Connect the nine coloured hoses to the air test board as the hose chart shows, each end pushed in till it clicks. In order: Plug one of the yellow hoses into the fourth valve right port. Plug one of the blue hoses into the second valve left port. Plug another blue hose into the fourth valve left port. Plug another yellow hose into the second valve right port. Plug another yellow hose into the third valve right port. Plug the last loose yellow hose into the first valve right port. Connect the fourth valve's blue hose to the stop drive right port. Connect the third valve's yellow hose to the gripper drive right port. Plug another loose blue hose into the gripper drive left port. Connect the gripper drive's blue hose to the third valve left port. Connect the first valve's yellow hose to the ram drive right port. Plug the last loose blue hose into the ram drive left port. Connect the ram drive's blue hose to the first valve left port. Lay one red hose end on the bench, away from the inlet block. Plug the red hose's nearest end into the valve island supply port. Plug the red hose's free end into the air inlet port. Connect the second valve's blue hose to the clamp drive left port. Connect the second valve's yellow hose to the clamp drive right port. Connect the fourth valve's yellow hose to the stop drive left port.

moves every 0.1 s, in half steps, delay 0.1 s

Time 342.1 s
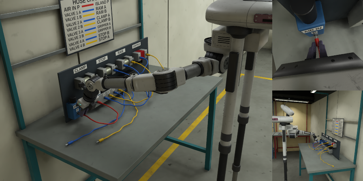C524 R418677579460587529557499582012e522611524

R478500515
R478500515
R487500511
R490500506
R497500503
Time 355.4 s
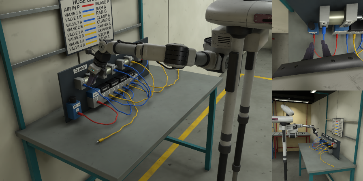C524 R435636579452586516531500595026e536583516

R523532427500462500500
R522540431500462500500
R520544431500462500500
R519548435500462500500
R517552438500462498500e512500491
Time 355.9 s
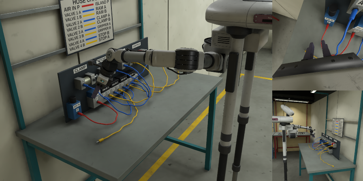C524 R441646561449586499497500600026e544586509

R516556440499460498500
R516558442498462500500
R515562444500462500500
R513562445500462500500e497520495
R511566451500462500500e490524500
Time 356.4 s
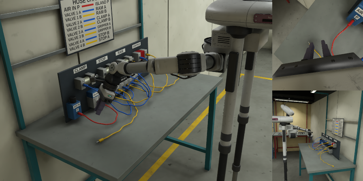C524 R444662545453586481462500593026e545589507

R511568455500462500500e487528501
R509568461500462500500e483536502
R507564469500466500500e480534506
R507554481500476500500
R505540489500486500500
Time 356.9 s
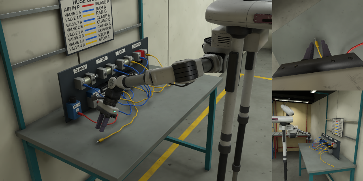C524 R447679536461587468436500577026e541597508

R501520496500494500500
hold
hold
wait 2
R506508501500498500500
R510518502500494500500
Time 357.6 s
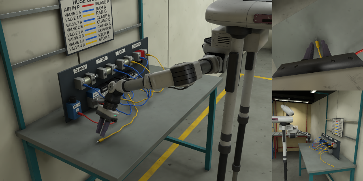C524 R447682535462586467433500574026e540600508

R508528502500494500500
R504532501500496498500
R502528500
R500518500500498500500e493506504
R502510500
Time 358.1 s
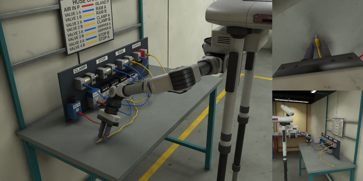C524 R448689536464587466430500572026e539604509

hold
hold
hold
R500500500500500500474
hold
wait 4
